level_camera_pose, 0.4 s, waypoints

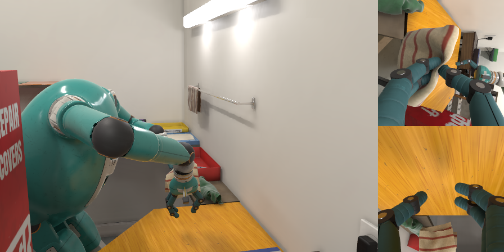R -15 491 1130, 2 92 39, -99 8 -13, 40, tips 0 -29 146, 12 28 147, -12 28 146. L -34 432 1421, 48 47 -74, 15 -88 -46, 0, tips 0 4 145, 12 -8 148, -12 -17 145. Base. Camera 1276, 0 18 98, 100 0 0
R496623533502592539401508487040t500500500i500500500m500500500 L491608605548547426515412454000t500500500i500500500m500500500 B500500500

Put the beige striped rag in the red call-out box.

L492607608548547426515413454000t500492497i500512495
